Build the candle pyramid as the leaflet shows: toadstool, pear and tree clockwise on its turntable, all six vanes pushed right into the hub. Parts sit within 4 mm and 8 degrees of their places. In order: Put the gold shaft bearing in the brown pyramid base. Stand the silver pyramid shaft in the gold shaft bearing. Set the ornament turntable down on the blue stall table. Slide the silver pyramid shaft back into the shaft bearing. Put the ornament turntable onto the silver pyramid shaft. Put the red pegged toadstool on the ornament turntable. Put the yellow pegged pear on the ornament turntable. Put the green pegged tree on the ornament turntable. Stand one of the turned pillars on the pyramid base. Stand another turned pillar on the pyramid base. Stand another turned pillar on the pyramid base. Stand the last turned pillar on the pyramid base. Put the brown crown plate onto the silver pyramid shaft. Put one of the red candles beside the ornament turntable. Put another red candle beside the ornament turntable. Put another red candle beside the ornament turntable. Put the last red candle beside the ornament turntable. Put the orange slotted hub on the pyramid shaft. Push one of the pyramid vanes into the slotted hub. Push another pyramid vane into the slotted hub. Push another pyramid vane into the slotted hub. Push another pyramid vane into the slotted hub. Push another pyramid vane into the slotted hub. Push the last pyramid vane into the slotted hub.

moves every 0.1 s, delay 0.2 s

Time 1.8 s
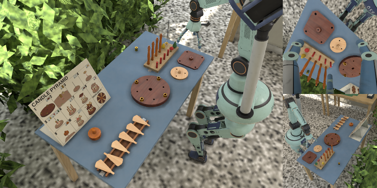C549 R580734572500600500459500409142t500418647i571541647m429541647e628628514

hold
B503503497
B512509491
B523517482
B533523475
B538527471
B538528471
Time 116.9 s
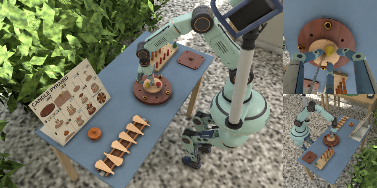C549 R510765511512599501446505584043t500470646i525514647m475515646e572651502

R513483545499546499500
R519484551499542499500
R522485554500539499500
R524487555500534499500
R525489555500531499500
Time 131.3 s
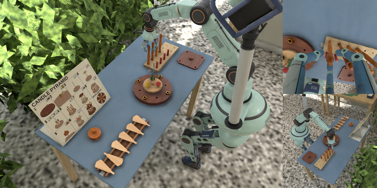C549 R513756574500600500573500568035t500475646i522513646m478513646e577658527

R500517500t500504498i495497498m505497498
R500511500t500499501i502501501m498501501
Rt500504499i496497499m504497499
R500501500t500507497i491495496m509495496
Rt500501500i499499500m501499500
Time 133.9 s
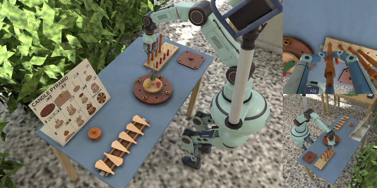C549 R513758574500600500573500568013t500486646i513507646m488507646e576658527

hold
hold
hold
R503493494
R506486486
R514483473
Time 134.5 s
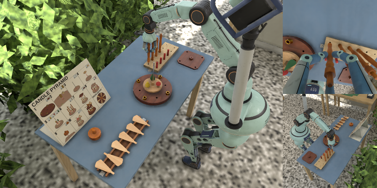C549 R513757573500600500573500568013t500486646i513507646m488507646e577657526

R523484461500499500500
R528486452
R529489448
R527491446499499500500
R526492444
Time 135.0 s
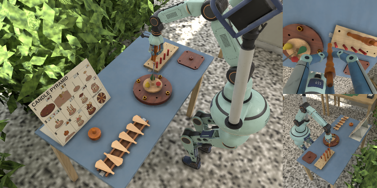C549 R524749555499600501573500568013t500486646i513507646m488507646e587644516

R522494443499499499500
R517495440499498499500
R510496439
R503498439499499500500
R492502440499499500500
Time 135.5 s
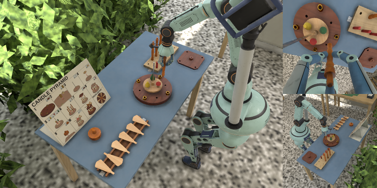C549 R537745521499600501571500570013t500486646i513507646m488507646e605631499

R481507444499498500500
R474517456
R472524471
R479524485
R488519495
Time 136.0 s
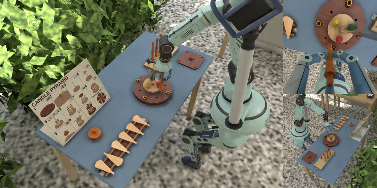C549 R529752495499600501570500572013t500486646i513507646m488507646e597634495

R495513499
R499507500
R500503500
R500501500
R500500500500499500500
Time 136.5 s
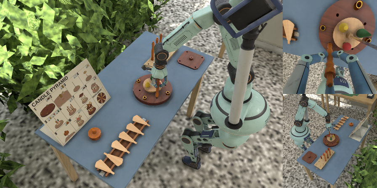C549 R526758494499600500570500572013t500486646i513507646m488507646e591637496

hold
hold
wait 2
R500502500
R500504500
R500505500
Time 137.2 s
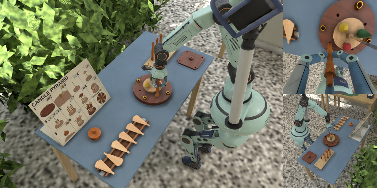C549 R526758494499600500569500572013t500486646i513507646m488507646e591637495

R500505500
R500505500
R500506500
R500507500
R500506500
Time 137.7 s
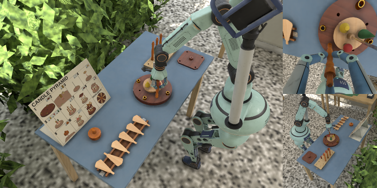C549 R526761494499600500569500572013t500486646i513507646m488507646e589638496

R500504500
hold
Ri474485481m524485482
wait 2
Rt500510495i486492492m513492493
Rt500501500i499500500m501500500
Rt500498500i502501500m498501500
Rt500496500i503502500m497502500
Rt500492499i507504499m494504499
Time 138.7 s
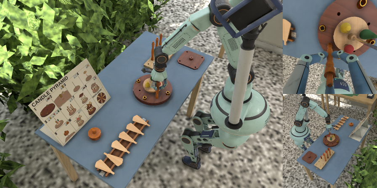C549 R526763494499600500569500572015t500484647i514508647m486508647e588638496

Rt500492500i507504500m493504500
Rt500496500i505503500m495503500
Ri502501500m498501500
hold
hold
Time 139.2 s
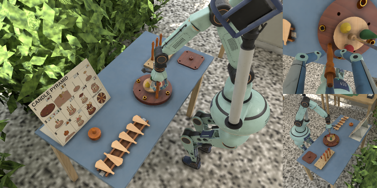C549 R526763494499600500569500572032t500476646i521512646m479512646e588639496

R500491500
R500482500
R500476500
R500473501
R500469503
R501467507
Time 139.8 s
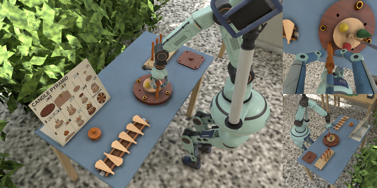C549 R526755494499600500569501572031t500477646i521512646m480512646e594635495

R504461516
R506456526500501500500
R508461539
R508471548500501499500
R506482554
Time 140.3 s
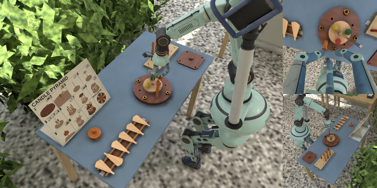C549 R527734503498600500569501572031t500477646i521512646m480512646e606631496

R503491558501501499500
R501499559501502499500
R499505560
R497509561501501500500
R495512559501501500500
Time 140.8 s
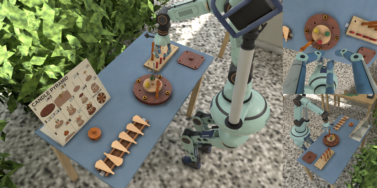C549 R529727533499600499571501570031t500477646i521512646m480512646e602633503

R493514558
R492516559501501500500
R491519558
R490521554501501500500
R490524547
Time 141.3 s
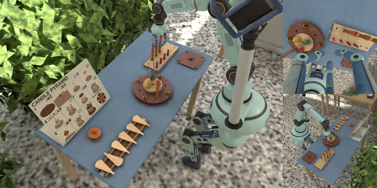C549 R525734565499600499572501569031t500477646i521512646m480512646e589644518

R491526539501501500500
R494523525
R497518512
R499512504
R500507501
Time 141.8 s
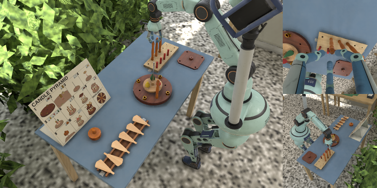C549 R520746585500600499573501568031t500477646i521512646m480512646e581656530

R500504500
hold
hold
hold
hold
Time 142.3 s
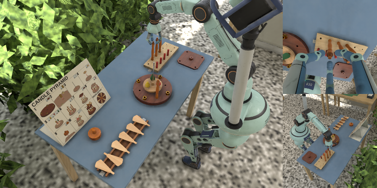C549 R520748586500600500573500568031t500477646i521512646m480512646e581657531

R500508500
R500516500
R499521500
R500522499
R500522499
R500521500
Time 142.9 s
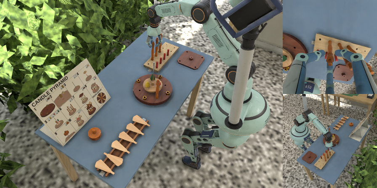C549 R520756585500600500573500568031t500477646i521512646m480512646e579659532

R500516500
R500511500
hold
hold
hold
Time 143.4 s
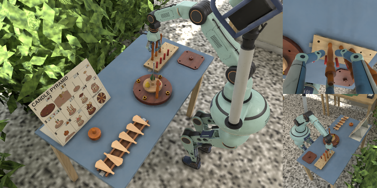C549 R520764585500600500573500568031t500477646i521512646m480512646e578662533

Rt500504500i496498500m503498500
hold
Rt500504500i496498500m504498500
Rt500504500i496498500m504498500
Rt500504500i496498500
Rt500504500i496498500m504498500
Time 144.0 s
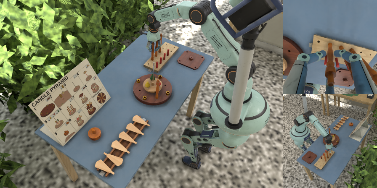C549 R520764585500600500573500568023t500481646i517510646m483510646e578662533

Rt500504500i496497500m504498500
Rt500500501i500499500m500499500
Rt500507496i490494494m509494494
Rt500515492i480489487m519489488
Rt500521487i474486481m525486482
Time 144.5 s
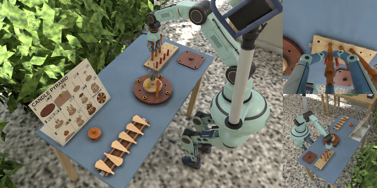C549 R520764585500600500573500568016t500484647i514508647m486508646e578662533

Rt500519489i475486483m524487484
R500497500i476486483
R500491500
R500486500
R500484500
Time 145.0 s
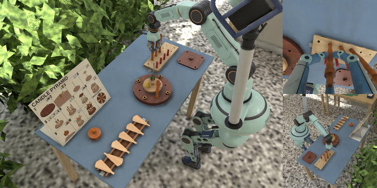C549 R520763585500600500573500568013t500486645i512508646m487507645e578662533

R500488500
hold
R500499500
hold
hold
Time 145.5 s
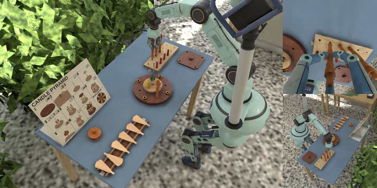C549 R520757585500600500573500568013t500486645i512508646m487507645e579659532

hold
R499490496
R497480490500499500500
R492475475500497500500
R487476459500495500500
R483480448500494500500
R481485442500493500500
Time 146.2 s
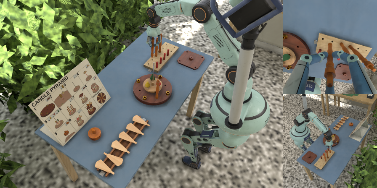C549 R518749578499600500571500570013t500486645i512508646m487507645e581653525

R481490440499492500500
R481495439499492500500
R481500440499493500500
R480503439499493500500
R480507439499493500500
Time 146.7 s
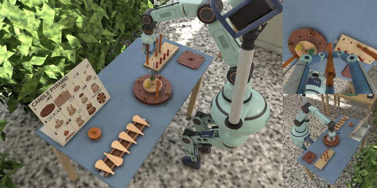C549 R509743546499600500561500579013t500486645i512508646m487507645e581646511

R482511441499493500500
R484518448499494500500
R486524455499495500500
R491524472499496500500
R496520487
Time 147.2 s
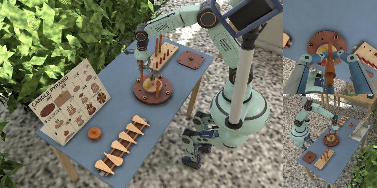C549 R500750514500600500550500586013t500486645i512508646m487507645e575648501

R499513497
R500508499
hold
hold
hold
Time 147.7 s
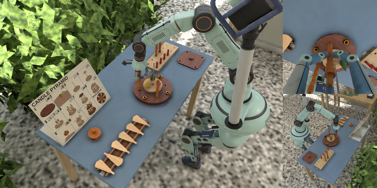C549 R498758509500600499548501588013t500486645i512508646m487507645e572650501

hold
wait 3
R500502500i477485483
R500504500
R500505501
R500505501
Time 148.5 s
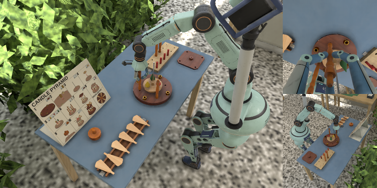C549 R498759509500600499548501588013t500486645i513507646m487507645e572651501

R500506500
R500506500
R500506500
R500506500
R500505500
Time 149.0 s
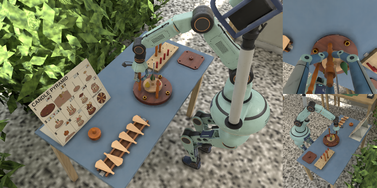C549 R498762509500600499548501588013t500486645i513507646m487507645e571652501

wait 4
Rt500510495i487492493m512493493
Rt500501500i499500500m501500500
Rt500498500i502501500m498501500
Rt500496500i503502500m497502500
Rt500494500i505503500m495503500
Rt500493500i506503500m494503500
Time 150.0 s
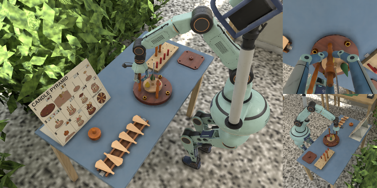C549 R498763509500600499548501588017t500484646i515508646m485509646e570652501

Rm496502501
Rt500498501
Ri501501501
hold
hold
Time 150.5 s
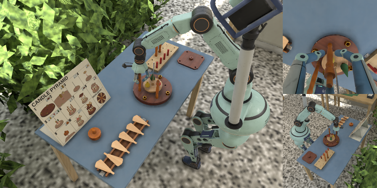C549 R498763509500600499548501588031t500477647i521512647m480512647e570652501

hold
R500491500
R500481500
R500475500
R500472500
R498470505
R497470513500501500500
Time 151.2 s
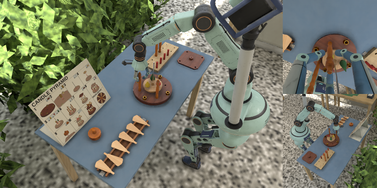C549 R498755509499600499548501588031t500477647i521512647m480512647e574649501

R500476532500503500500
R505484550500504500500
R509491559500505500500
R513495559500505500500
R516497559501505500500
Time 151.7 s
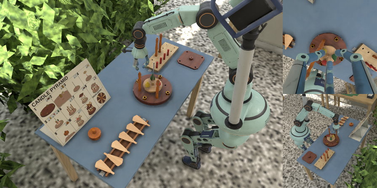C549 R499742525499600499552501585031t500477647i521512647m480512647e577648507

R518499558501506499500
R520499559501506499500
R521499558501506500500
R523500557501506500500
R525501556501506500500
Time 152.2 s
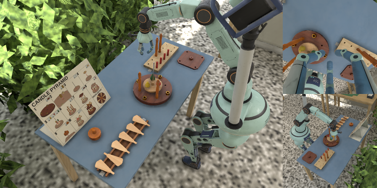C549 R507741558500600499561501579031t500477647i521512647m480512647e579651519

R527501556501507500500
R529502553501507500500
R528506547501506500500
R526510539501505499500
R519513524500504499500
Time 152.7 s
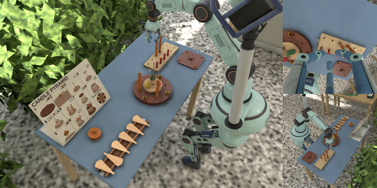C549 R520742588499600500570501571031t500477647i521512647m480512647e583656532

R510514511
R504511503
R501507501501500500500
R500503500
hold
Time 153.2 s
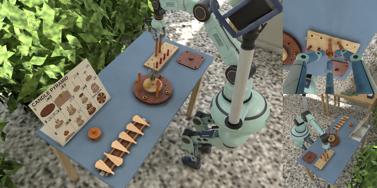C549 R527748597500600500573501568031t500477647i521512647m480512647e583659536

hold
hold
hold
R500508500
R500516500
R500521500
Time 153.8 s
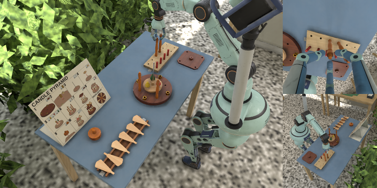C549 R527750597500600500573500568031t500477647i521512647m480512647e583659536

R500522500
R500522499
R500520499
R500515500
R500510500
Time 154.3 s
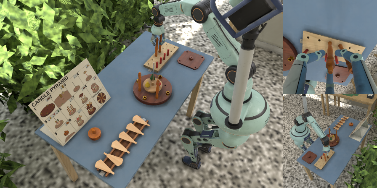C549 R527761597500600500573500568031t500477647i521512647m480512647e581663538

R500506500
hold
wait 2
Rt500506500i495497500m504498500
hold
Rt500506500i495497500m504498500
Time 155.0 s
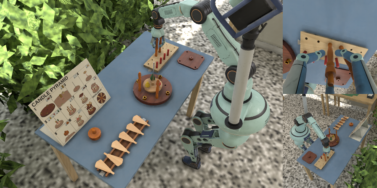C549 R527764597500600500573500568031t500477647i521512647m480512647e580664539

Rt500506500i495497500m504497500
Rt500506500i495497500m504497500
Rt500506500i495497500m504497500
Rt500505497i494496496m506497497
Rt500512492i484490489m516491490
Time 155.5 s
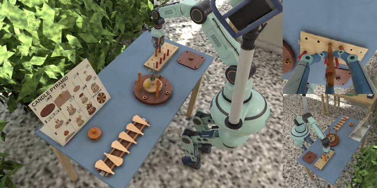C549 R527764597500600500573500568016t500486648i514509648m485509647e580664539

Rt500519488i475485482m524486483
Rt500521488i473485481m526486482
R500496500
R500490500m525486483
R500486500
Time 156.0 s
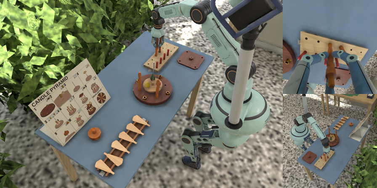C549 R527764597500600500573500568013t500488646i513508646m486508646e580664539

R500485500
R500488500
R500494500
hold
hold
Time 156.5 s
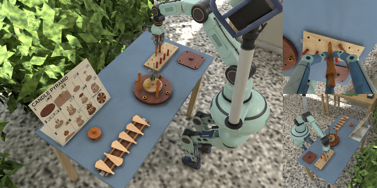C549 R527757597500600500573500568013t500488646i513508646m486508646e582661537

hold
hold
R500491496
R501481490
R502475475
R504475459500499500500
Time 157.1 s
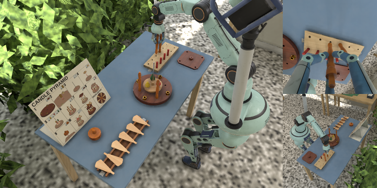C549 R527753595500600500573500568013t500488646i513508646m486508646e583659535

R506479448
R507484441500499499500
R508491438500499499500
R508496438500498499500
R508500438t500519489i473485481m526487482
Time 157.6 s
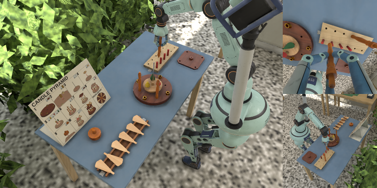C549 R531744567500600501572499569013t500488646i513508646m486508646e592642517

R509503439499499499500
R510508440499499499500
R509513440499498500500
R508520446
R507523457499499499500
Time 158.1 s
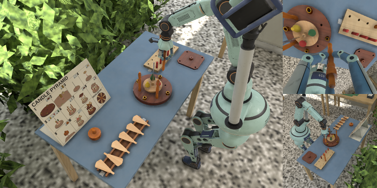C549 R537747534501600502570498571013t500488646i513508646m487508646e601633503

R505523473
R502519486
R501513495
R500507499
R500503500
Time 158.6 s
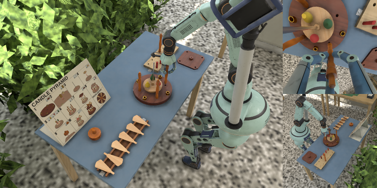C549 R540757521502600502569498572013t500488646i513508646m487508646e599634501

R500501500
hold
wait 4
R500502500
R501504500
R501505500
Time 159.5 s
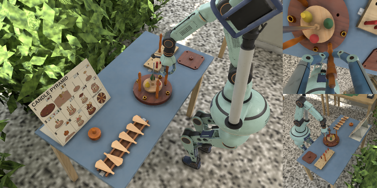C549 R540758521501600501569498572013t500488646i513508646m487508646e598634502

R500505500500500501500
R500505500
R500506500
R500506500
R500506500i472486480
